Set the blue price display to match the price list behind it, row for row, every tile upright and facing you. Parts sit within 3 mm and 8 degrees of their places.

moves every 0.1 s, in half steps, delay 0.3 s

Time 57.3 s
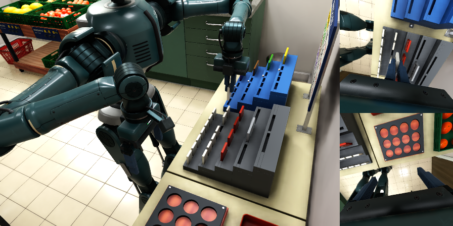C539 R470624355499600499455499411110e398582339 L540635441500600500589500454007e557583514

L585496568499498497500
L585508568e483498563
L584514570
L583516567
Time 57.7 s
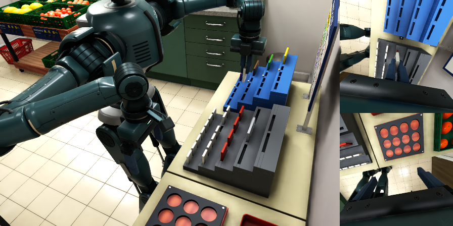C539 R470624355500600499455499411110e398582339 L556627455499600499589500454007e556580529

L583520567
L585520568
L581520566
L581518566
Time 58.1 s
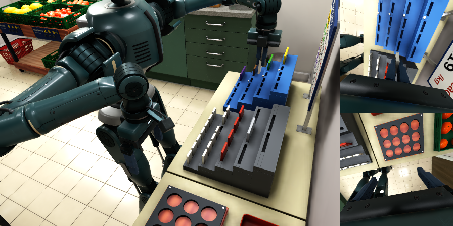C539 R470624355500600499455499411110e398582339 L574629470500600499589500455007e552581541

L579520565
L568522557
L554524544
L533526527
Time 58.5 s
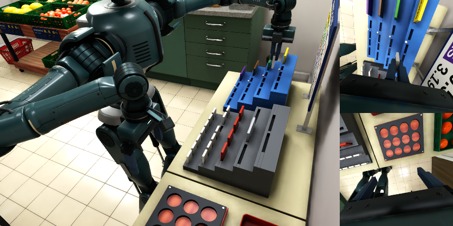C539 R470624355500600499455499411110e398582339 L592633485500600499589500455007e550583546

L518526513
L506516505
L502506501
hold
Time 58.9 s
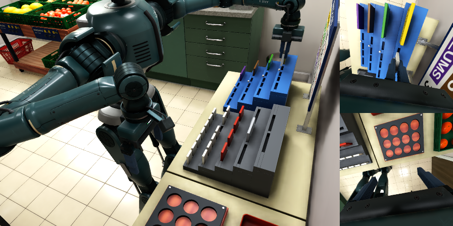C539 R470624355500600499455499411110e398582339 L604639495500600499589500455007e550585546

hold
L500510500
L500522500
L500530500
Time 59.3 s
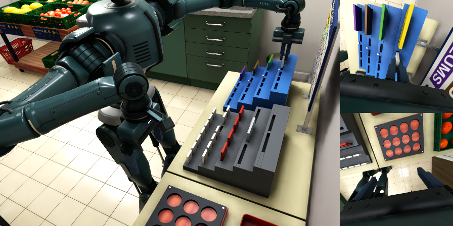C539 R470624355499600499455499411110e398582339 L605641496500600499589500455007e550586546

L501530498
L500520500
hold
hold
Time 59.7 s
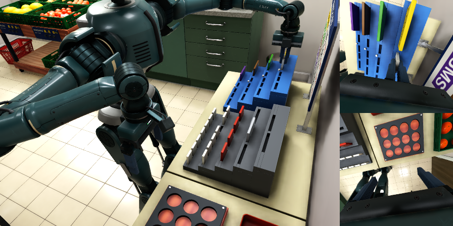C539 R470624355499600499455499411110e398582339 L605646496500600499589499455007e550588546

L500500500500500500515
hold
hold
hold
L500496500
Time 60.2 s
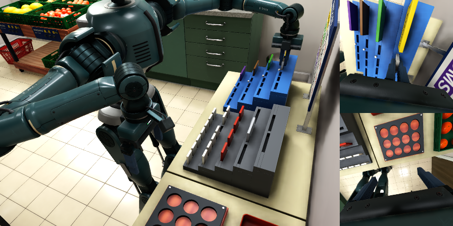C539 R470624355499600499455499411110e398582339 L605647496500600499589499455007e550589546

L500482500
L498462499
L492440494
L478426485e499470506
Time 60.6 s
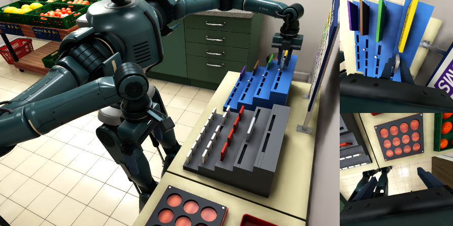C539 R470624355499600499455499411110e398582339 L605647496500600499589500455022e550589546

L450442469e497476507
L427468453e496488509
L415498446e497500505
L412518444e500504500
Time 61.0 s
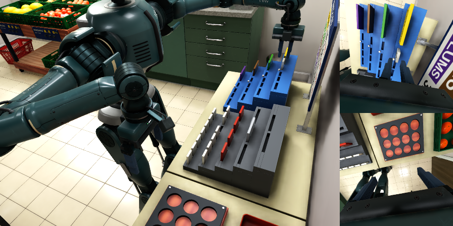C539 R470624355499600499455499411110e398582339 L603635494500600499589499455022e550584547

L413536445e503510495
L413542445
L413544445
L417544446
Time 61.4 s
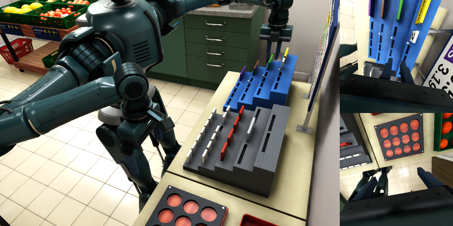C539 R470624355499600499455499411110e398582339 L586633483501600499589499455022e549583548

L417544446
L415544446
L417548446
L422554451501500503500
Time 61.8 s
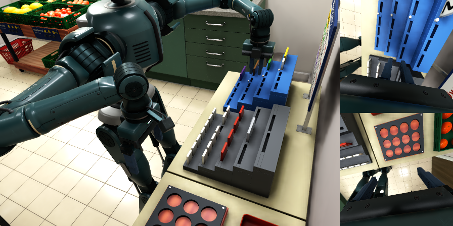C539 R470624355499600499455499411110e398582339 L567643471501600499589499455022e551587544

L429564454e512530444
L441570462
L460574476
L481570489
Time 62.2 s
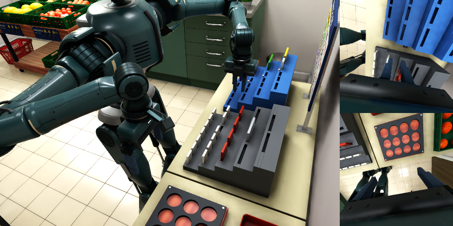C539 R470624355499600499455499411110e398582339 L549654459500600500589500455022e554593533

L495554496
L498540499
L500520500
L500506500
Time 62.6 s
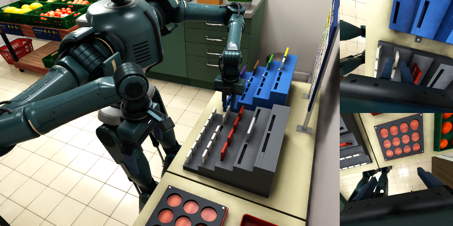C539 R470624355499600499455499411110e398582339 L541669453500600500589500455022e555600525

hold
hold
L500500500500500500478
hold
hold
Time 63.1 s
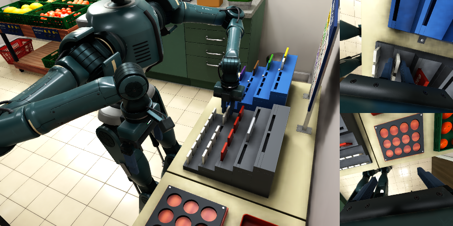C539 R470624355499600499455499411110e398582339 L540674453500600500589500455022e554603525

hold
hold
hold
L500490500
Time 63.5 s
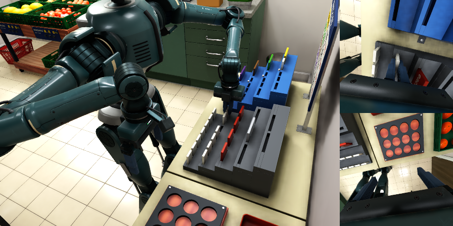C539 R470624355499600499455499411110e398582339 L540674453500600500589500455007e554603525

L500472500
L505450503
L514432509
L534422517
L556426527
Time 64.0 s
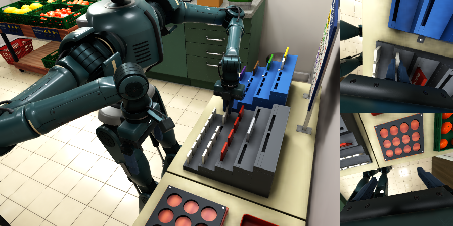C539 R470624355499600499455499411110e398582339 L540672453500600500589500455007e554602525

L573438538
L584450543
L591460546
L591468546499500497500e489478537
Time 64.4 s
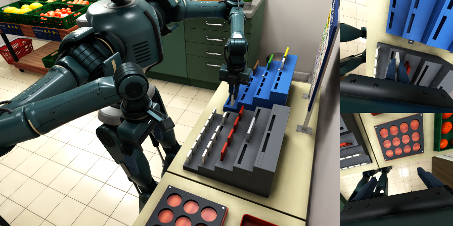C539 R470624355499600499455499411110e398582339 L548656457500600500589500455007e555594531

L594470548e490478529
L595472546
L594474545
L593474547
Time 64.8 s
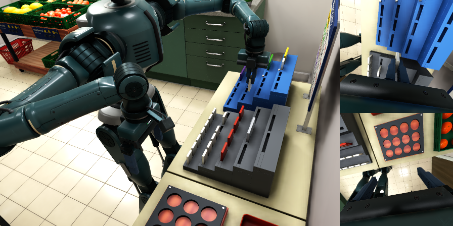C539 R470624355499600499455499411110e398582339 L566647467500600499589500455007e552588540

L584476543
L573484538
L555498529
L534514517
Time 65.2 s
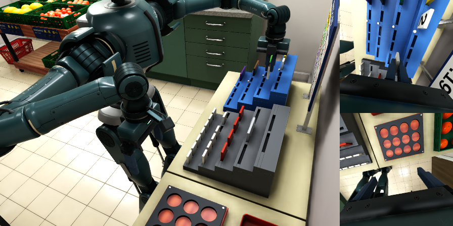C539 R470624355500600499455499411110e398582339 L587640477500600499589500455007e551586543

L516518508
hold
L500502500
hold
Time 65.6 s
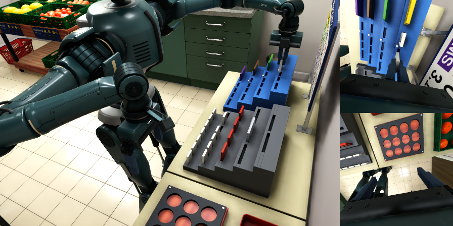C539 R470624355499600499455499411110e398582339 L599640483500600499589500455007e552586542

hold
hold
L502512501
L502526501
L500532500
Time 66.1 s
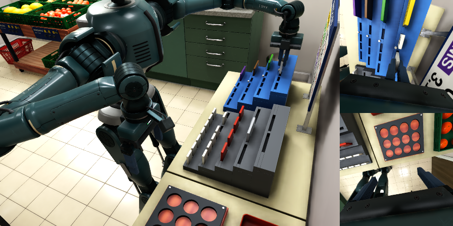C539 R470624355499600499455499411110e398582339 L599641484500600499589499455007e552586542

L500530500
L500518500
hold
hold
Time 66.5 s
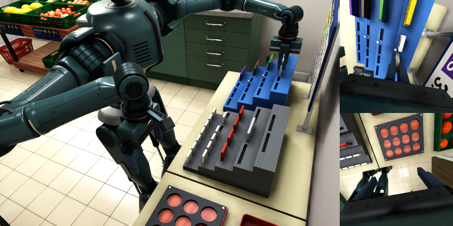C539 R470624355499600499455499411110e398582339 L600646484500600499589500455007e552588542

hold
L500500500500500500515
hold
hold
hold
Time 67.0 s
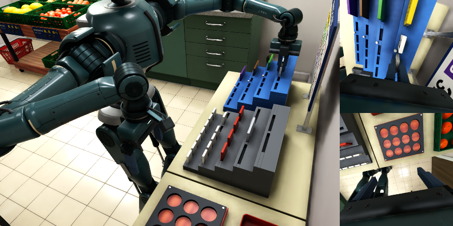C539 R470624355499600499455499411110e398582339 L600648484500600499589499455007e552589542

L500492500
L500476500
L496452498
L490432493
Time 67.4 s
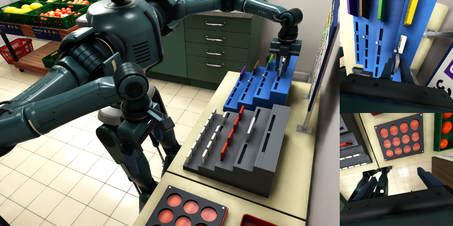C539 R470624355499600499455499411110e398582339 L600648484500600499589499455022e552589542

L473428482
Re498500499 L449436464e500472500
L430458452e503480493
L418482445e503488488
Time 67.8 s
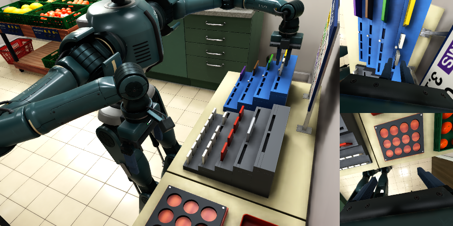C539 R470624355499600499455499411110e398582339 L599638483500600499589499455022e552585542

L414504443
L413514442
L415518441
L416524444
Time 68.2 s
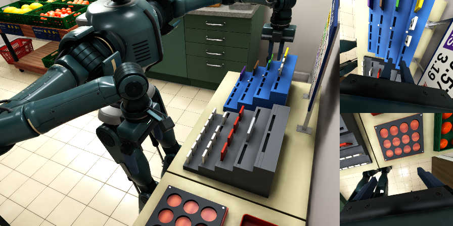C539 R470624355500600499455499411110e398582339 L585629474501600499589499455022e552581541

L416524444
L414526443
L414526443
L416524444
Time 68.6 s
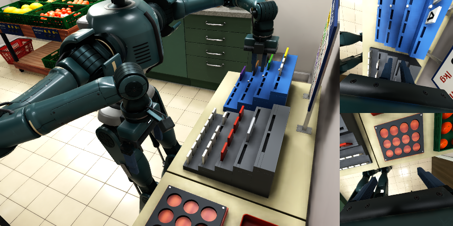C539 R470624355500600499455499411110e398583339 L566633461501600499589499455022e554582535

L417524442
L418524445
L416528444
L418532445501502503500
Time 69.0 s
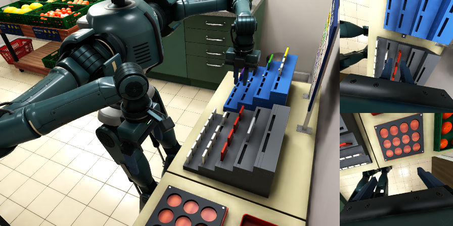C539 R470624355499600499455499411110e398583339 L548638448501600499589499455022e557585523

L420540445
L423546447500500500500
L428554452
L432566456
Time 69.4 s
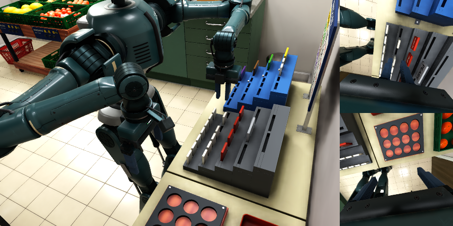C539 R470624355499600499455499411110e398583339 L530644436500600500589500454022e557588505

L446576465
L461584475
L475584483
L486576491
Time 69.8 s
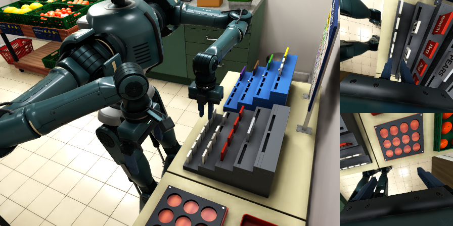C539 R470624355499600499455499411110e398583339 L514657425501600500589500454022e553596488

L495560496
L500544500
L500528500
hold
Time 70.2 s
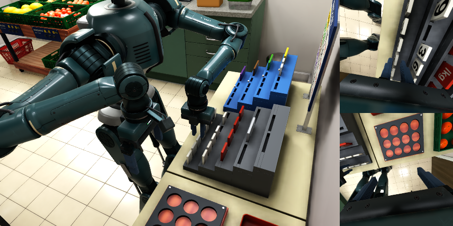C539 R470624355499600499455499411110e398583339 L508675421501600500589500454022e548606482

hold
hold
L500500500500500500478
hold
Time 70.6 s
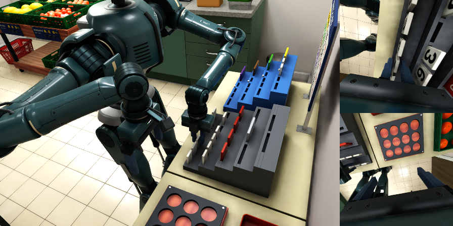C539 R470624355499600499455499411110e398583339 L508681421501600500589500454022e547610482

hold
hold
hold
hold
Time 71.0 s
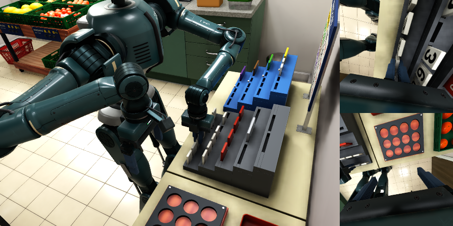C539 R470624355499600499455499411110e398583339 L508681421501600500589499454007e547610482

L500490500
L500474500
L502454501
L504432502
L508414506
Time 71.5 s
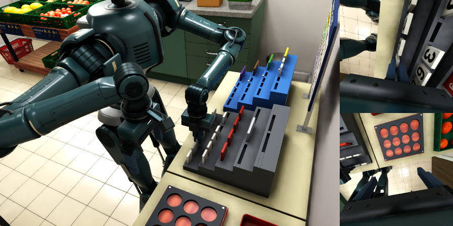C539 R470624355499600499455499411110e398583339 L507680421501600500589500454007e547609482

L514404509
L523404513
L532404518
L543408525
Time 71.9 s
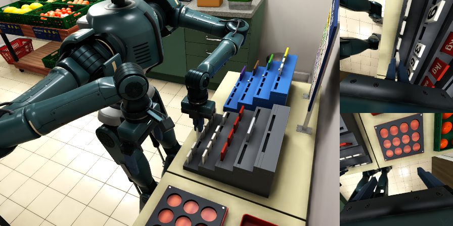C539 R470624355499600499455499411110e398583339 L509664421501600500589499454007e549602483

L555420533
L565434540
L574446545
L583460549
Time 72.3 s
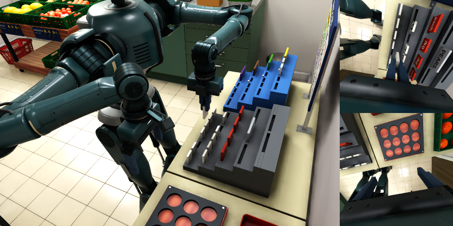C539 R470624355500600499455499411110e398583339 L516643426501600500589499454007e554591489

L586474551
L590484553
L588496552
L589502554
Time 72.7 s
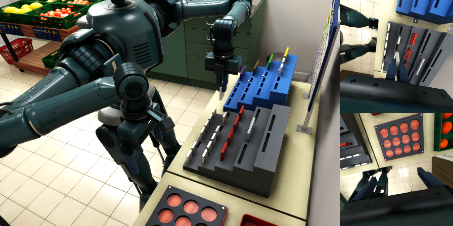C539 R470624355500600499455499411110e398583339 L533632436500600500589500454007e557584505

L591508555
L591510555
L589510554
L588510552
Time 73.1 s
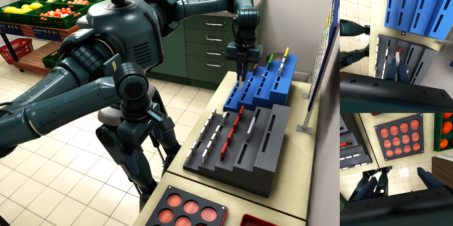C539 R470624355500600499455499411110e398583339 L552631448500600500589500454007e557584521

L588510552499500497500
L587510554
L587510554
L579514547e497498512
